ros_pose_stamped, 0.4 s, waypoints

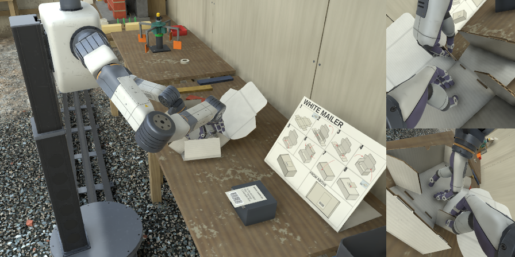R 502 -265 68, 31 -8 -95, 16 99 -3, 0, tips 12 38 124, 17 51 125, 4 49 125, -13 47 121, -28 49 109. L 448 -184 17, -3 -10 -99, -88 47 -2, 28, tips 15 -25 124, 21 -68 125, 4 -68 124, -12 -71 122, -28 -73 109. Base. Camera -138 -1381 883, 37 77 -52, 90 -43 1
right_pose: {position: {x: 0.5025, y: -0.2651, z: 0.0681}, orientation: {x: 0.076, y: 0.984, z: -0.027, w: 0.161}}
right_gripper: {position: 0.0000}
right_thumb: {thumb_x: 0.0124, thumb_y: 0.0379, thumb_z: 0.1239}
right_index: {index_x: 0.0167, index_y: 0.0510, index_z: 0.1254}
right_middle: {middle_x: 0.0036, middle_y: 0.0494, middle_z: 0.1249}
right_ring: {ring_x: -0.0128, ring_y: 0.0472, ring_z: 0.1211}
right_little: {little_x: -0.0279, little_y: 0.0491, little_z: 0.1093}
left_pose: {position: {x: 0.4484, y: -0.1836, z: 0.0172}, orientation: {x: 0.515, y: -0.856, z: 0.035, w: 0.040}}
left_gripper: {position: 0.0278}
left_thumb: {thumb_x: 0.0151, thumb_y: -0.0250, thumb_z: 0.1236}
left_index: {index_x: 0.0210, index_y: -0.0677, index_z: 0.1251}
left_middle: {middle_x: 0.0040, middle_y: -0.0678, middle_z: 0.1241}
left_ring: {ring_x: -0.0123, ring_y: -0.0706, ring_z: 0.1219}
left_little: {little_x: -0.0280, little_y: -0.0727, little_z: 0.1091}
base: {forward: 0.0000, left: 0.0000, turn_left: 0.000}

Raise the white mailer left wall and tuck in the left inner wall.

right_pose: {position: {x: 0.4697, y: -0.2588, z: 0.0466}, orientation: {x: 0.071, y: 0.955, z: -0.040, w: 0.285}}
right_thumb: {thumb_x: 0.0184, thumb_y: 0.0623, thumb_z: 0.1133}
right_index: {index_x: 0.0194, index_y: 0.0358, index_z: 0.1188}
right_middle: {middle_x: 0.0044, middle_y: 0.0444, middle_z: 0.1218}
right_ring: {ring_x: -0.0117, ring_y: 0.0452, ring_z: 0.1202}
left_pose: {position: {x: 0.4497, y: -0.1809, z: 0.0075}, orientation: {x: 0.516, y: -0.855, z: 0.034, w: 0.037}}
left_thumb: {thumb_x: 0.0151, thumb_y: -0.0269, thumb_z: 0.1236}
left_index: {index_x: 0.0210, index_y: -0.0680, index_z: 0.1251}
left_middle: {middle_x: 0.0041, middle_y: -0.0700, middle_z: 0.1247}
left_ring: {ring_x: -0.0123, ring_y: -0.0708, ring_z: 0.1219}
